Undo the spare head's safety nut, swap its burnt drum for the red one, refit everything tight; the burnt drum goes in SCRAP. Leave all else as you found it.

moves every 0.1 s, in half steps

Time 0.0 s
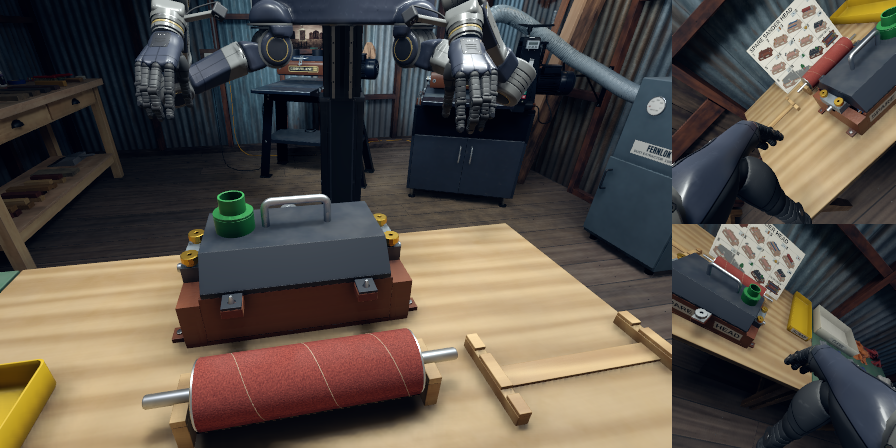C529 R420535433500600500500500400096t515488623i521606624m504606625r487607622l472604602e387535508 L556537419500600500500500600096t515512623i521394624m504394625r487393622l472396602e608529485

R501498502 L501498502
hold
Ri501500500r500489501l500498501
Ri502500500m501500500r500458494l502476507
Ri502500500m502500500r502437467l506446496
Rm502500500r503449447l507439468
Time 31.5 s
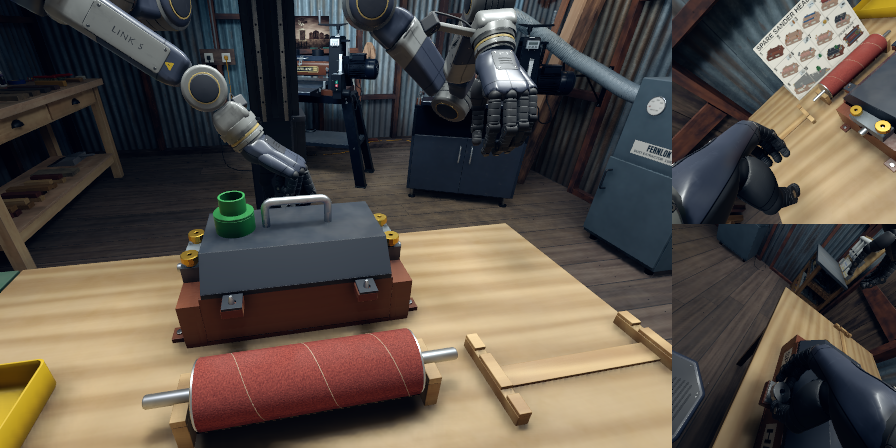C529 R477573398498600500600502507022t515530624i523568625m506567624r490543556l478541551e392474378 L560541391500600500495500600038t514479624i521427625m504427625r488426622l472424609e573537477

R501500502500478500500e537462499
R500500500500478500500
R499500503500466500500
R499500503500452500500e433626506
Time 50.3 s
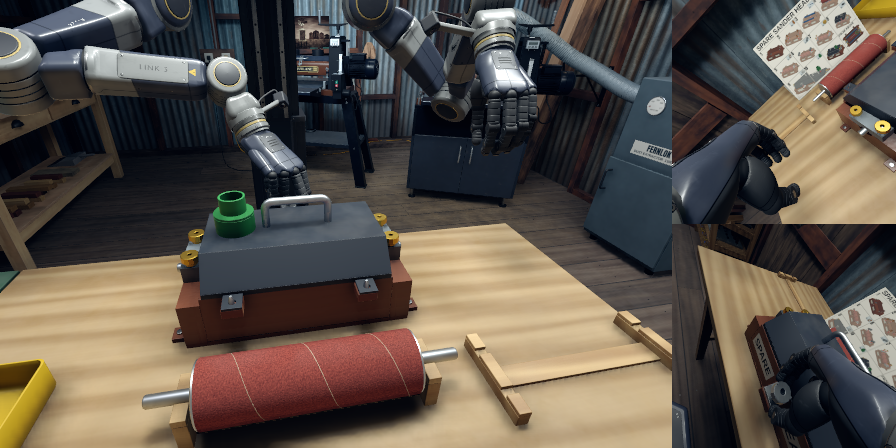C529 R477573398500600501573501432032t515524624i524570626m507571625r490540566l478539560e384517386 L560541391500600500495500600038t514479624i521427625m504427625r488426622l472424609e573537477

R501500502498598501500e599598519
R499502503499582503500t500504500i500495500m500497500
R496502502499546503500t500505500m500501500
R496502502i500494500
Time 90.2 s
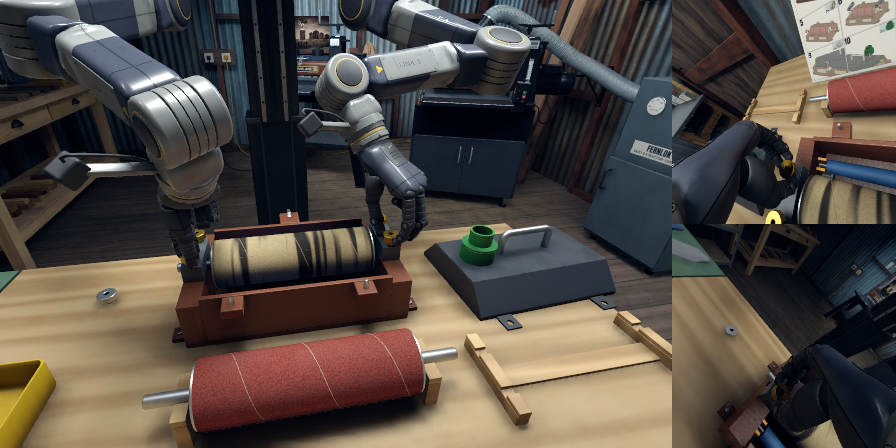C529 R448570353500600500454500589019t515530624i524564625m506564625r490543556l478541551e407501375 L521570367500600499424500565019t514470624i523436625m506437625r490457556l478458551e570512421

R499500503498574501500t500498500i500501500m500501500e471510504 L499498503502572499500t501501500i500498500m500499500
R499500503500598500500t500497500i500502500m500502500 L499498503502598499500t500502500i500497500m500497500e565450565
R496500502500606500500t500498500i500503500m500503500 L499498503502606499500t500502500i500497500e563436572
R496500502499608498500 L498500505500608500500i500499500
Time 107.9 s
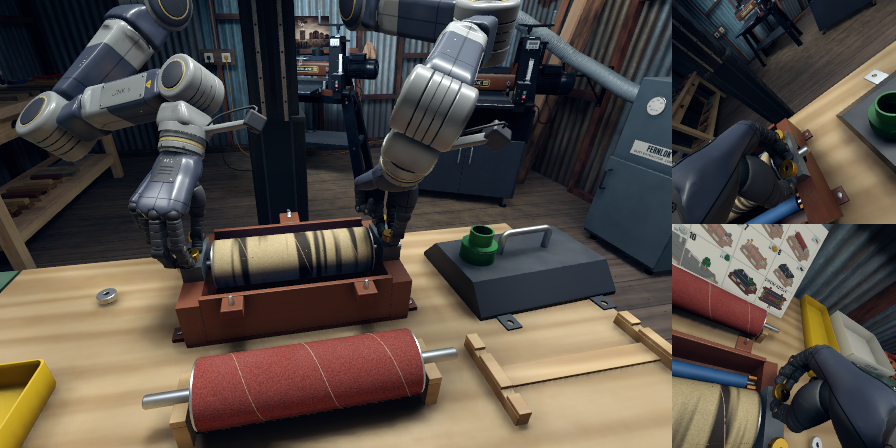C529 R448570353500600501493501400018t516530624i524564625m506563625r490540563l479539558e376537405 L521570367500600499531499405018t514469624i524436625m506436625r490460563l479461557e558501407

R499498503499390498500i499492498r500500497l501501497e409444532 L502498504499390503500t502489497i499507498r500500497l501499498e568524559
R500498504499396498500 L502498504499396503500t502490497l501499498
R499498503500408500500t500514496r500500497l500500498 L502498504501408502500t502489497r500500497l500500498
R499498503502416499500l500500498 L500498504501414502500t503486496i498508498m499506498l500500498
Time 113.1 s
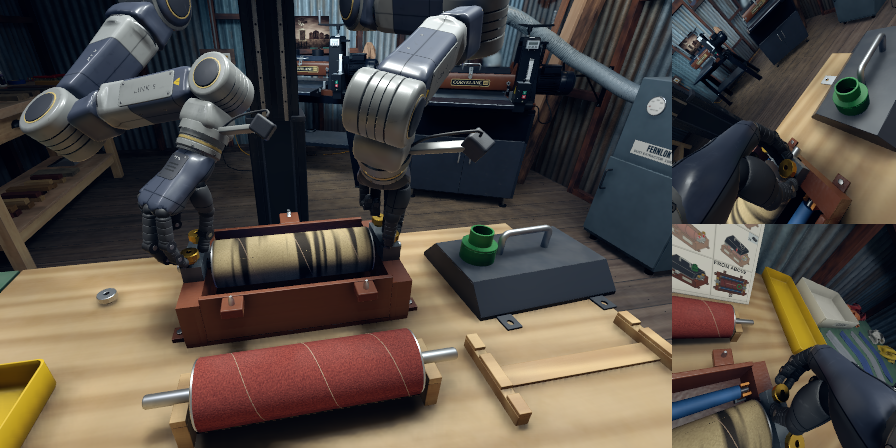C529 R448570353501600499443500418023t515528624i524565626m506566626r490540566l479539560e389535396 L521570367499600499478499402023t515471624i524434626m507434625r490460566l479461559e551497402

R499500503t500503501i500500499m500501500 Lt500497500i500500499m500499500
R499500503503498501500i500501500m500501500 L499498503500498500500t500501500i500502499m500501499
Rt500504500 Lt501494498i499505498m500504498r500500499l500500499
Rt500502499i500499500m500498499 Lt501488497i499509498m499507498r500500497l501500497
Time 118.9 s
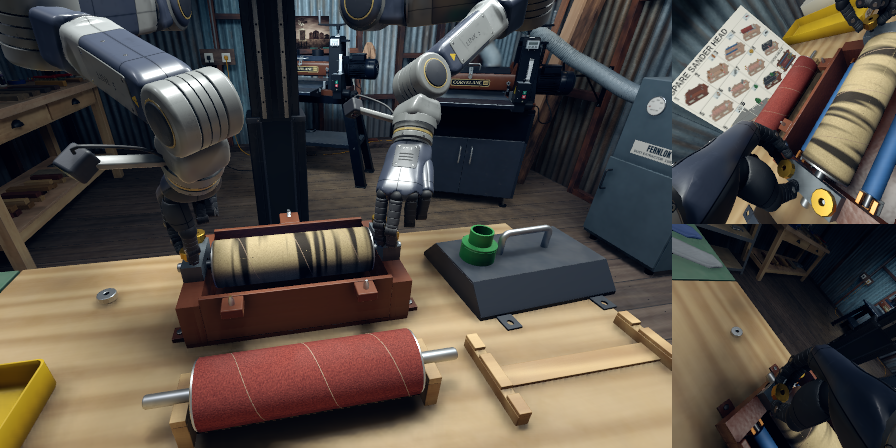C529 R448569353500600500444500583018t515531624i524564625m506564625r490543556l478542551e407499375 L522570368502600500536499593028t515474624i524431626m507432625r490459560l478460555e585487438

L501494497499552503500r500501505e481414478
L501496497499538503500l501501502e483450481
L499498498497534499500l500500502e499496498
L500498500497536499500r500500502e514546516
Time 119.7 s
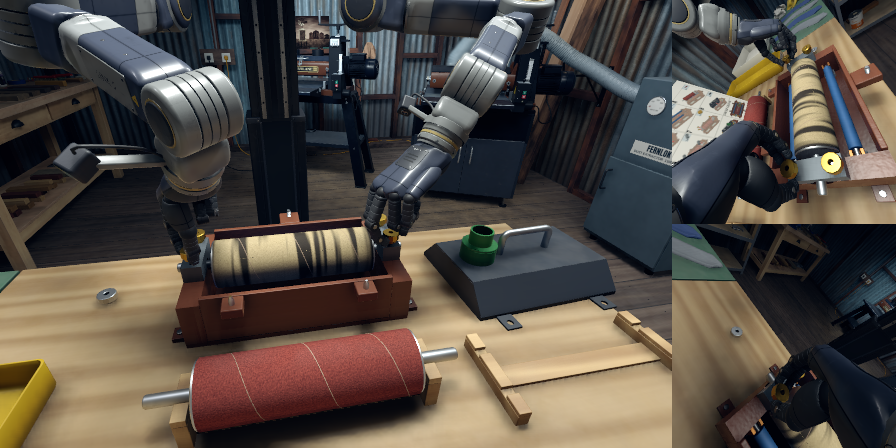C529 R448569353500600500444500583018t515531624i524564625m506564625r490543556l478542551e408498375 L522569367500600499588500547028t515474624i523432626m507432625r490460566l478461559e586497441

L498500501499570498500t500496500i500506500m500505500
L496500502499564498500t500496500i500506499
L499498503499540498500t500496500i500502499m500505500
L499498503t500501500i500502499m499500500
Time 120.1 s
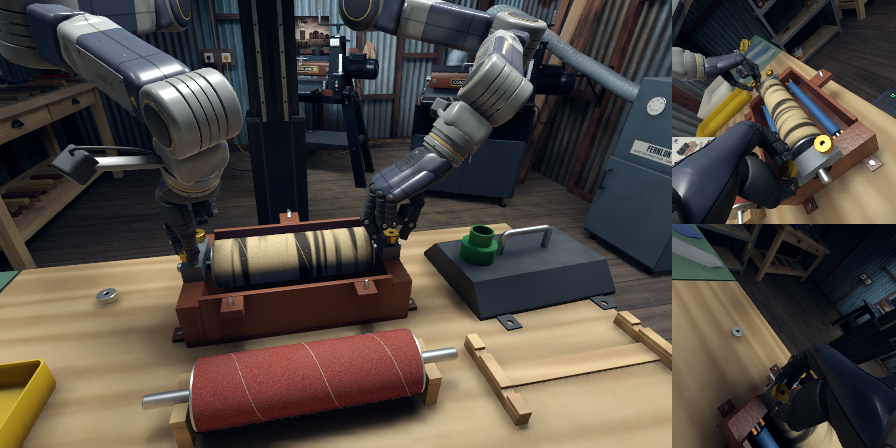C529 R448569353500600500444500583018t515531624i524564625m506564625r490543556l478542551e408498375 L522570367500600498599500512021t515472625i524435625m507437626r490460566l478461559e582506436

L499498503500502500500t500494498i499505499m500502499
L499500503500498500500t501489497i499507499m500505498r500500497l501500497
L499500503500476500500t501488497m500505498
L499498503500450500500i499507498m500505498r500500497e518484529
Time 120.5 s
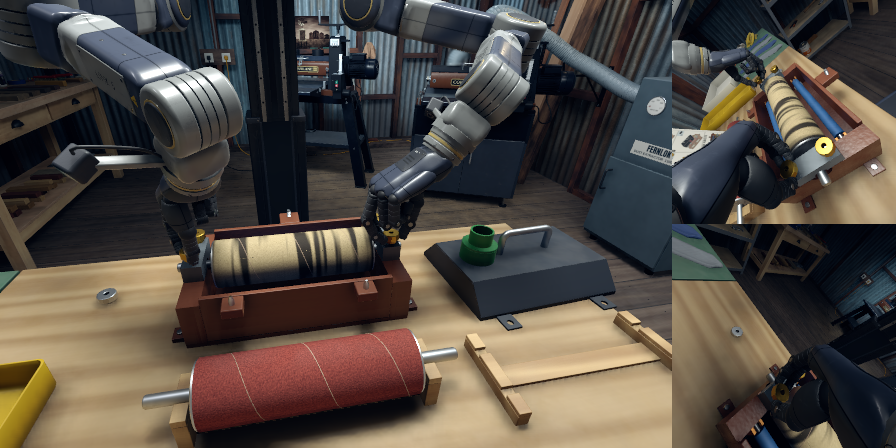C529 R448569353500600500444500583018t515531624i524564625m506564625r490543556l478542551e408498375 L522570367500600499597500524019t515470624i524437626m506437625r490460563l479461557e583506437

L499496503500436500500t501489497i499507498r500500497l501500498
L499496503500430500500r500500497l500500498e519432518
L501496502500430500500t504487497i499507498m499507498r500500497l500500498e508384488
L501496502500442500500t507486497i498508498m499509497r500500497l500500498e490376469
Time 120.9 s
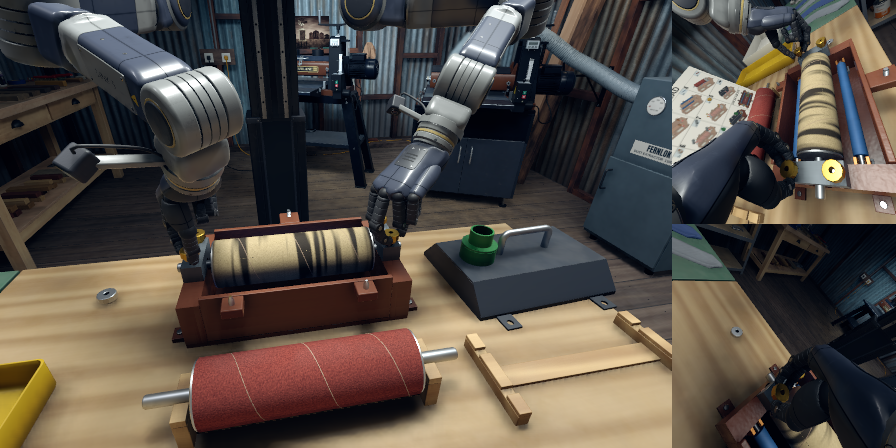C529 R448569353500600500444500583018t515531624i524564625m506564625r490543556l478542551e408498375 L522570367501600499573500568018t511469624i525437626m506437625r490460560l479460554e586491440

Rt501515495m500494497 L499496503500456500500t508485496i498510497l500499498
L497496503500462500500r500499498l500499498e482442475
L498496505500464500500t510485496l500499498
L498496505500462500500t511484495
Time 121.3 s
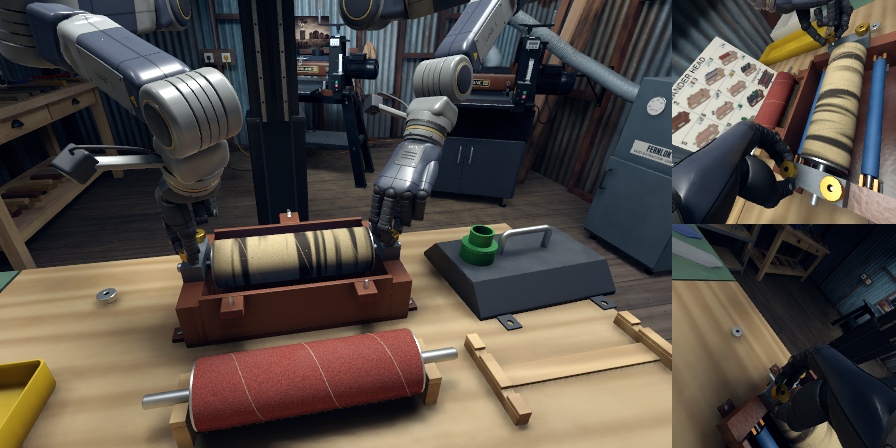C529 R448569353500600500444500583018t514531624i524564625m507564625r490543556l478542551e408498375 L522569367501600500552500585018t512469624i525438626m506436626r491460558l478459552e583476436

L497498503500452500500m499509496r499499499l500499499
L499498503500434500500
L500496500500420500500e502596499
L504496498498406501500t505486496i498507498m500513495r500498499e477586469
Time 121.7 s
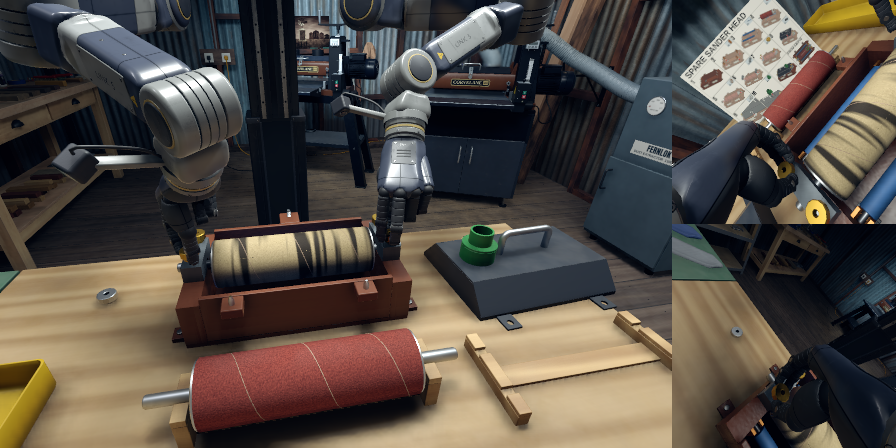C529 R448569353500600500444500583018t514531624i524564625m507565625r490543556l478542551e408498375 L520569368500600500504500600016t518467623i524440625m506434626r490459557l478459551e585493438

L505498498499398498500
L505498498499394498500e445564426
L507498501502394499500t499489497i499503499m499514494
L509498505502408499500t498488496i499502499m499516493e439542438
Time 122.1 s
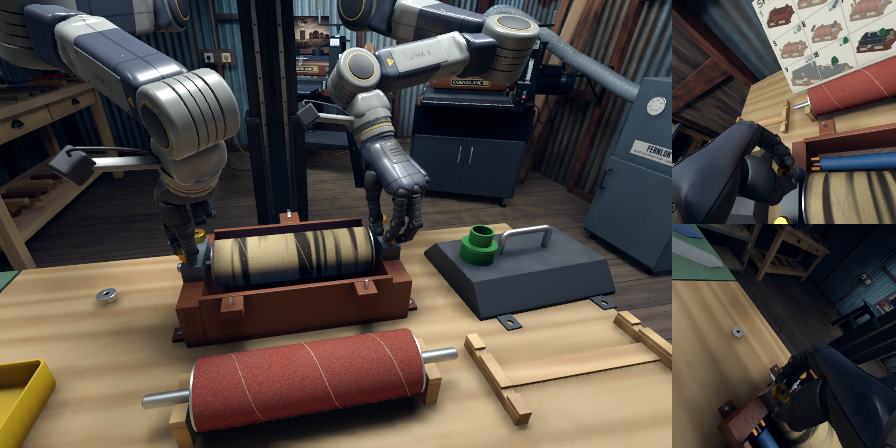C529 R447569353500600500444500583018t514531624i524564625m507565625r490543556l478542551e408498375 L520569366499600499433500574012t520466623i523444624m506435626r490457556l478458551e574508424

L509500509502430499500t497489496e449528455
L507502510503458497500t498487496
Li500501500m499514494
L506502513504496498500m498513495
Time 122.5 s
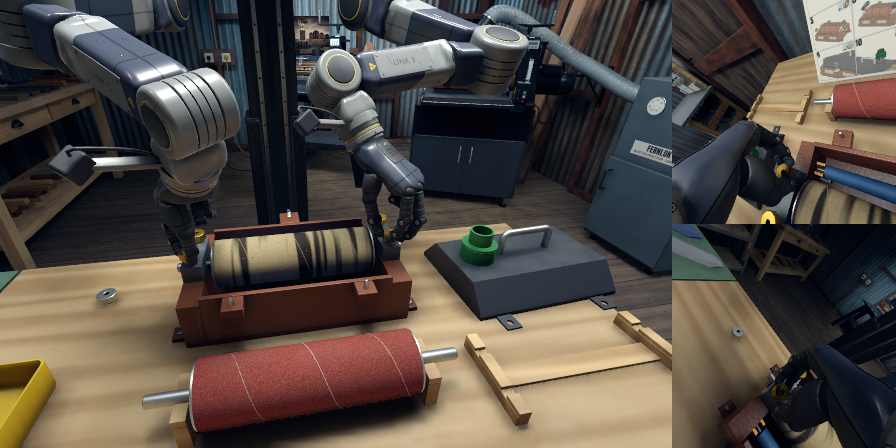C529 R447569352500600500444500583018t514531624i524564625m507565625r490543556l478542551e407498375 L520569366500600499417501556013t517467624i523445624m508435626r490457556l478458551e567512418

hold
L508502512t500489496i499500500m498512495
L508504512t500496499i499500500m500505498
L508506512502502499500t500501500i500499500m501500500
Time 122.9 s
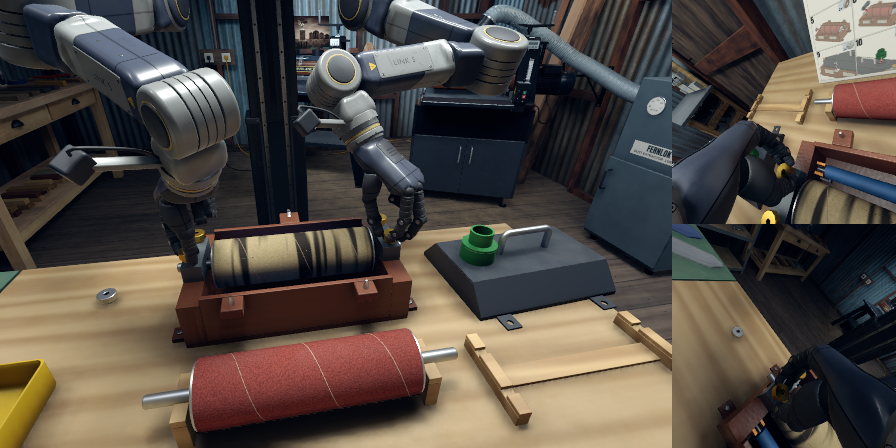C529 R447569353500600500444500583018t514531624i524564625m507565625r490543556l478542551e407498375 L520569366500600499417501556014t517468624i523444624m507433626r490457556l478458551e567512418

L508506512502522499500t500502500i500498500m501499500
L508506512504548498500t500503500i500497500m500497500
L509504509504574498500t500504500i500496500m500496499e554460548
L508504507504594498500t498505500i500492500m499497499r500502504l500501503e563444562
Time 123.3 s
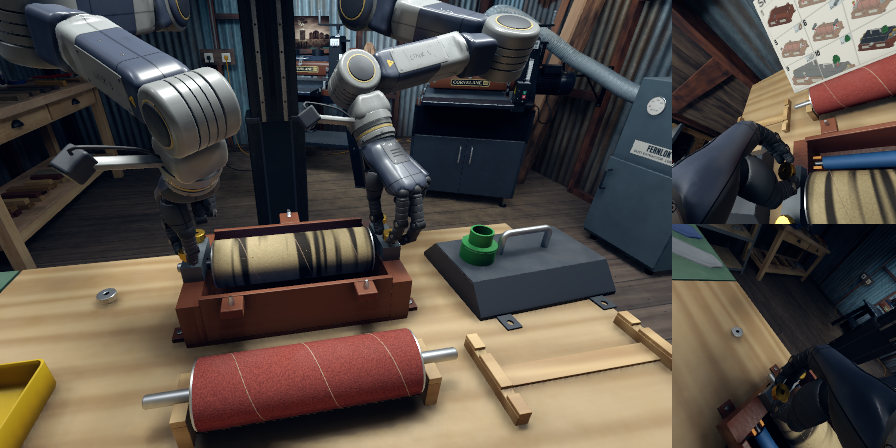C529 R448569353500600500444500583018t514531624i524564625m507565625r490543556l478542551e408498375 L521569367500600500447501585023t518472624i524439624m508430626r490457556l478458551e574508424

L505502506502604499500t498505500i500491500m499500499r500501504e561438571
L502502505500606500500t497504500i499491501m499502500r500503504l501502506e551432569
Rt503515495m499493498 L500500504500600500500t499501500i500496501r500501505
Re503500501 L497500503500590500500i500500501r500501505l500500503e511404515
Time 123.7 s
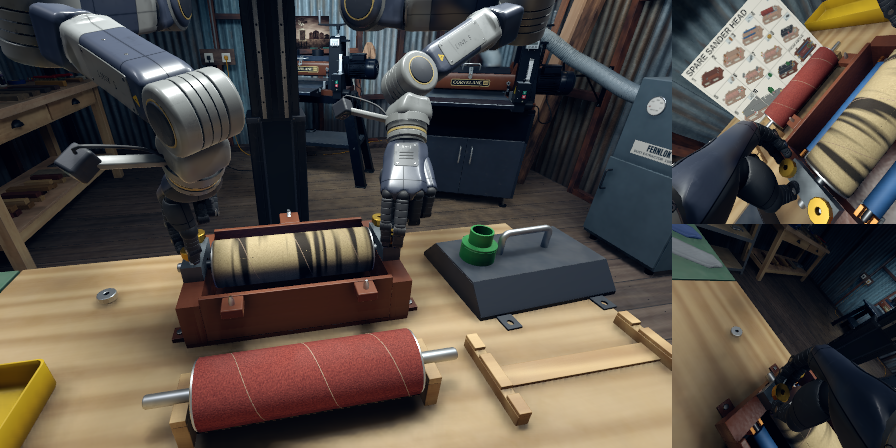C529 R448569353500600500444500583018t514531624i524564625m506564625r490543556l478542551e408498375 L522570368501600500520499598031t515476624i524430625m507431626r490460563l479461557e585493438

L498498501500576500500t500499500i500502500r500499503l500500502
L500496500498556501500r500500502l500500502e481410478
L501496497498540501500e483446481
L501496497498534501500r500500501e496488495
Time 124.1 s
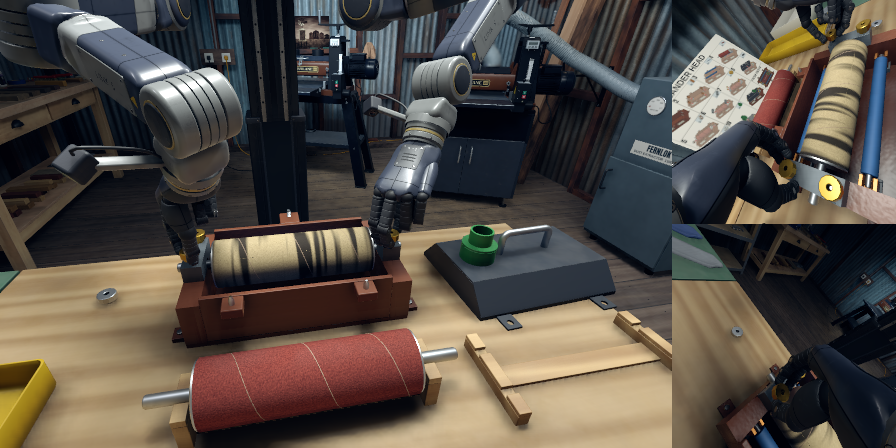C529 R448569353500600500444500583018t515531624i523564625m506564625r490543556l478542551e408498375 L522570367501600500556499583029t515475624i523431625m507431626r490460565l478461559e582475435

L500496500498534501500e514536516
L499498503500536500500
L499500503500546500500e518606529
L498498501500560500500e507634525
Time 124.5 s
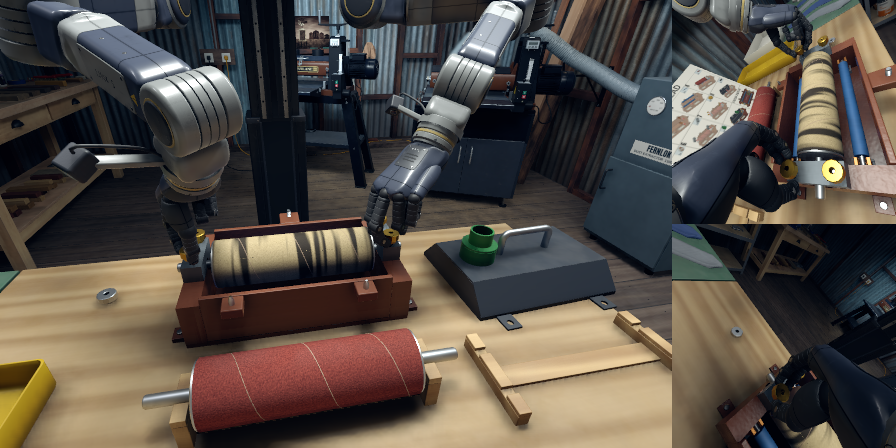C529 R448568353500600500444500583018t515531624i523564625m506564625r490543556l478542551e408498375 L522570367501600499579500561029t515475624i523431625m507431626r490460566l478461559e586488440

L499498503500570500500t500499500i500501500m500503499e488620503
L499500503500572500500t500496500i500504500m500506499
L498498501499566498500i500504500
L496500502499544498500t500496500i500505500m500504500
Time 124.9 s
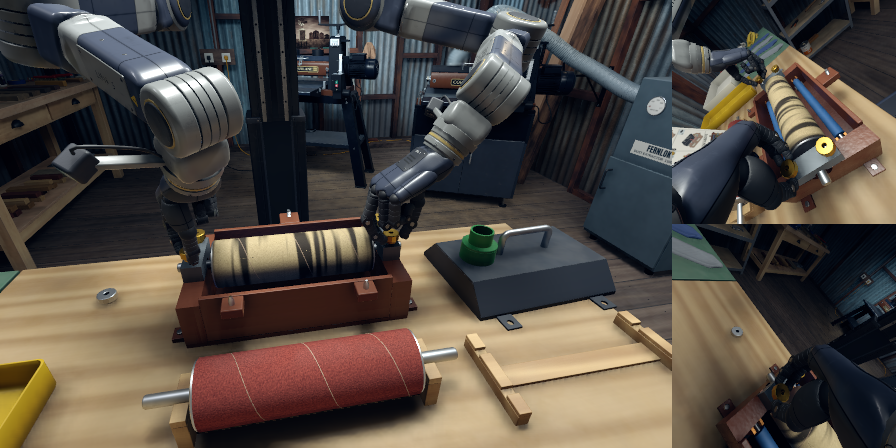C529 R448569353500600500444500583018t515531624i523564625m506564625r490543556l478542551e408498375 L522570367500600499599500516022t515472624i524434625m506436625r490460566l478461559e583506437

L499500503499518498500t500496500i500499500m500498500
Lt500499500i500501500m499500500
L500498504500500500500t500492498i499504499m500503499r500500499l501500499
L499498503500482500500t501487496i499509498m500508497r500500497l501500497e507494510
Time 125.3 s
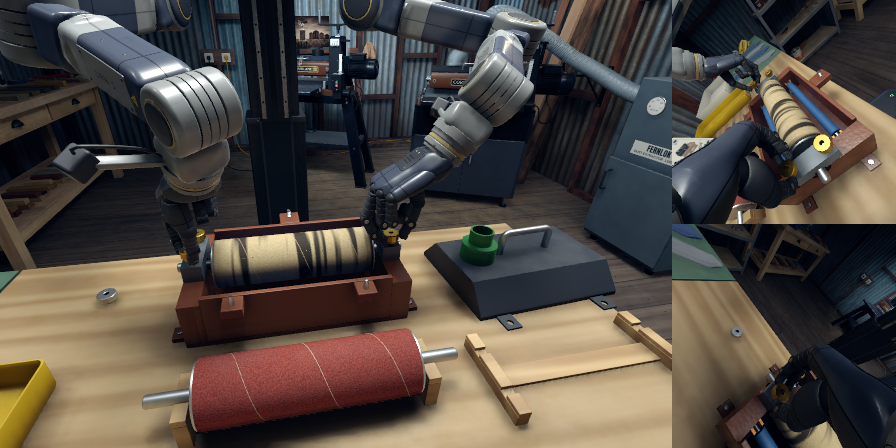C529 R448569353500600500444500583018t515531624i523564625m506564625r490543556l478542551e408498375 L522570367500600499599500513020t515470624i523435626m506436625r490460565l479461559e582506435

L499498503500456500500t501485495i499509497m500509496
Rt501515496i499491497m500494498 L499496503500438500500t502485495i499510497m500509496r500500497e521480537
L499496503500430500500m499509497r500500497l500500498e521438521
Re503502501 L498496501498428501500t506485496i498508498m499510497l500500498e511386495
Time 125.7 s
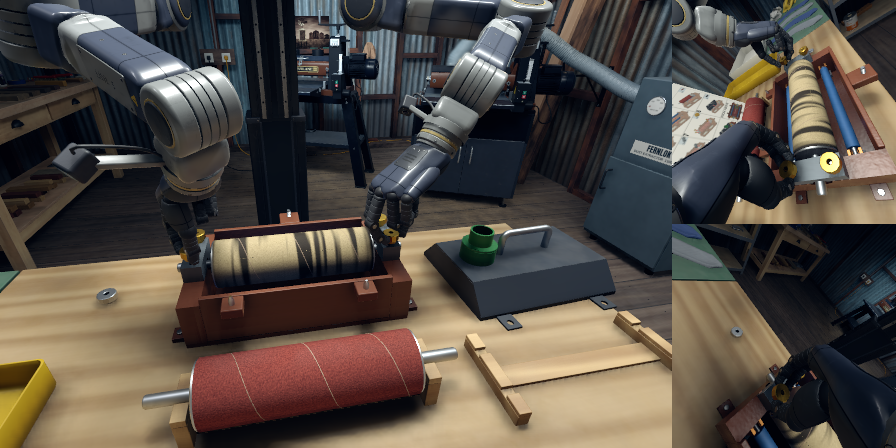C529 R448569353500600500444500583018t514531624i524564625m506564625r490543556l478542551e408498375 L522570367501600500582500557018t510469623i524438625m506436625r490460561l479460556e586499441

L500496500498438501500t508485496i498506498r500500497l501499498e496374476
L499496503500454500500t510485496i498507498r500500497l501499498
L499496503500462500500e481434473
L498496505500464500500t511485496i498509498r500499498l500500498
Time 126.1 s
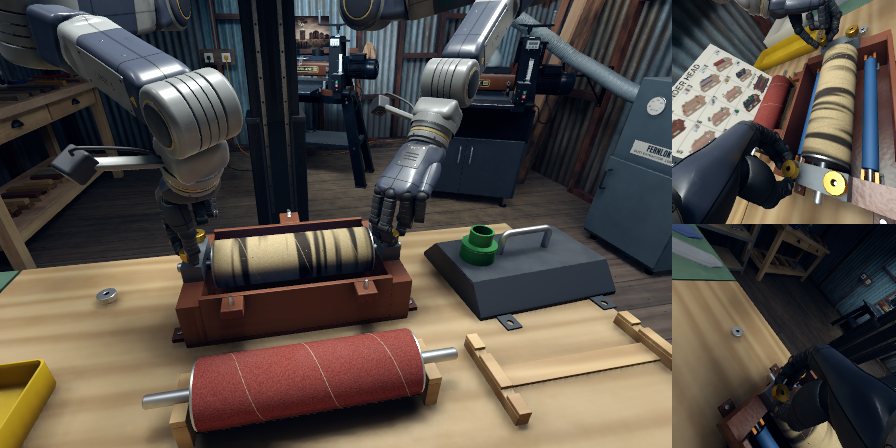C529 R448569353500600500444500583018t514531624i524564625m506564625r490543556l478542551e408498375 L522569367501600499558500582015t510468623i524436625m506441624r490460558l479460553e584477436

L495496509500464500500
L491498509502460499500t511486496i498511497m500504498r499499498l500499498
L491498509502442499500
L494496505500424500500t512486495r499499499l500499499e503600503
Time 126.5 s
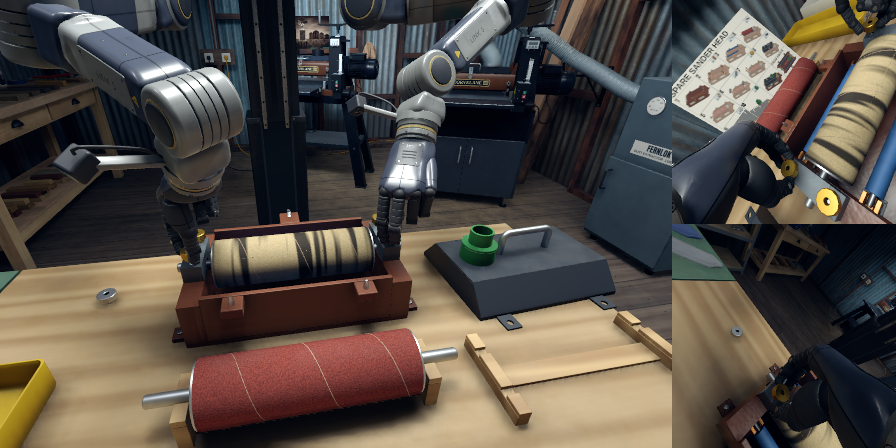C529 R448569353500600500444500583018t514531624i524564625m506564625r490543556l478542551e408498375 L522569367501600500524500597017t511468623i524436626m506437625r490459556l479459551e585485438

L495498502498410501500e485592476
L494498501500402500500t513486495m500509496r500498499
L497498499500396500500e446572428
L497498499499394498500
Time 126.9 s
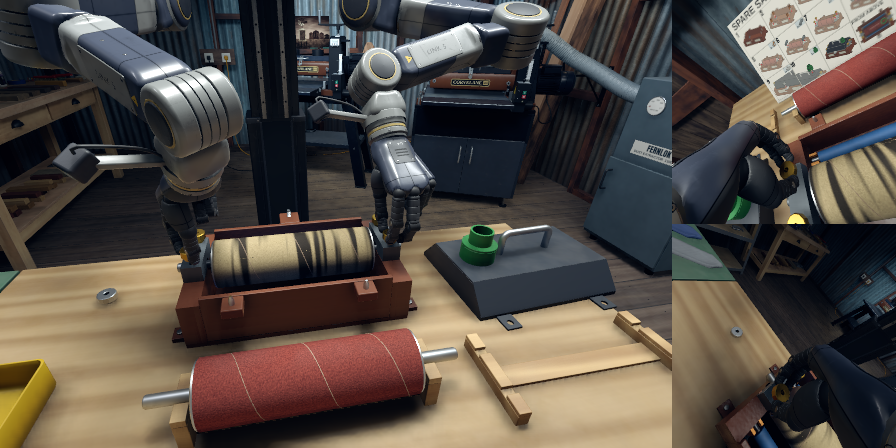C529 R448569353500600500444500583018t514531624i524564625m506564625r490543556l478542551e408499375 L521569367499600499453500588017t520469623i524439625m506436625r490457556l478458551e580503430

L500498500501404497500t504484495i498507497e433550429
L502498505502422499500t499486496i499504498m499511496
L504498509502448499500t496489497m499512495
Rt504515495 Lt494492498m499514494
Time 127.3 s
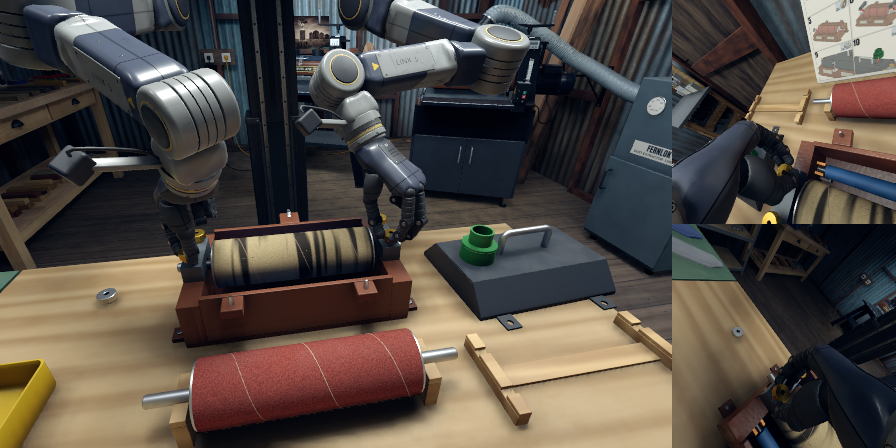C529 R448569352500600500444500583018t514531624i524563625m506564625r490543556l478542551e407498375 L521569366499600499417500556011t522464622i523442624m506435626r490457556l478458551e568512419

hold
Lt494491498
L500498504500500500500t493491497
hold
